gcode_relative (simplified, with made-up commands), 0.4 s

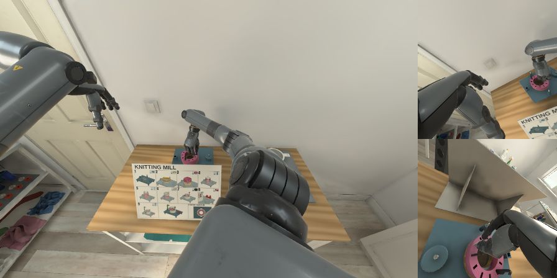R 482 -522 949, 0 -9 -100, -7 99 -9, 0, tips 25 35 124, 25 58 125, 6 44 75, -13 41 67. L 604 -233 1330, 0 1 -100, -65 76 0, 96, tips 17 13 122, 29 -106 123, 6 -107 125, -18 -107 121. Base. Head -58 42. Camera 95 -71 1587, 39 -63 -67, -85 -53 0

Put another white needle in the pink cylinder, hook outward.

T1 G91 G1 X-6.4 Y-1.3 Z27.3 A0.2 B-0.4 C-1.0 S0.6
